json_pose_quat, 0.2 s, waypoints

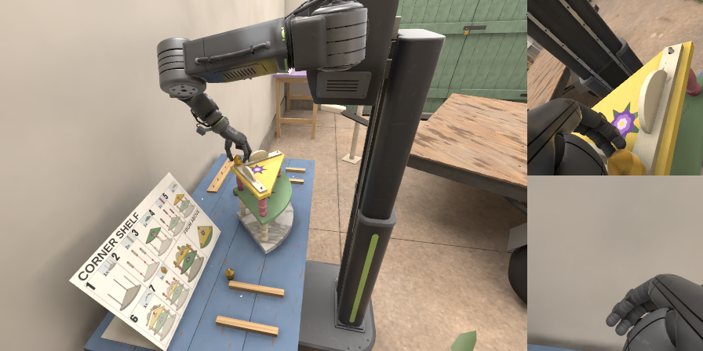R 421 -380 471, 14 52 -85, 96 -26 0, 30, tips 13 18 104, 17 61 105, 3 60 105, -10 61 102, -24 62 92. L 359 2 284, 1 0 -100, 100 7 1, 31, tips 14 -17 105, 20 -61 106, 6 -61 106, -8 -34 50, -18 -33 45. Base. Camera 87 742 729, 20 -81 -55, -98 -21 -4
{"right": {"position": [0.421, -0.380, 0.471], "rotation": [0.169, -0.763, -0.583, -0.221], "gripper": 0.030, "thumb": [0.013, 0.018, 0.104], "index": [0.017, 0.061, 0.105], "middle": [0.003, 0.060, 0.105], "ring": [-0.010, 0.061, 0.102], "little": [-0.024, 0.062, 0.092]}, "left": {"position": [0.359, 0.002, 0.284], "rotation": [0.002, 0.681, 0.732, 0.005], "gripper": 0.031, "thumb": [0.014, -0.017, 0.105], "index": [0.020, -0.061, 0.106], "middle": [0.006, -0.061, 0.106], "ring": [-0.008, -0.034, 0.050], "little": [-0.018, -0.033, 0.045]}, "base": [0.000, 0.000, 0.000]}

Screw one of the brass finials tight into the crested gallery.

{"right": {"rotation": [0.168, -0.764, -0.583, -0.220], "gripper": 0.031, "ring": [-0.010, 0.060, 0.102]}, "left": {"position": [0.360, 0.003, 0.285], "rotation": [0.002, 0.449, 0.893, 0.002], "thumb": [0.013, -0.017, 0.105], "index": [0.020, -0.062, 0.106], "middle": [0.005, -0.061, 0.106], "ring": [-0.009, -0.034, 0.052], "little": [-0.017, -0.033, 0.047]}}
